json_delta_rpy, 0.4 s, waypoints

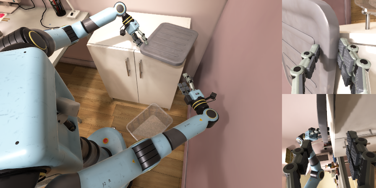R 625 113 845, 4 99 -10, -8 -10 -99, 57. L 526 434 845, 40 -58 -71, -54 48 -69, 29. Camera 292 -246 1466, 14 49 -86, 94 -33 -4

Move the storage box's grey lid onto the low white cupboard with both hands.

{"right": {"position": {"x": -0.9, "y": -33.8, "z": 3.2}, "rotation": {"roll": 0.1, "pitch": 0.0, "yaw": 0.1}}, "left": {"position": {"x": 18.4, "y": 69.4, "z": -7.2}, "rotation": {"roll": -0.1, "pitch": 1.6, "yaw": 8.7}, "grip": 0.00}}
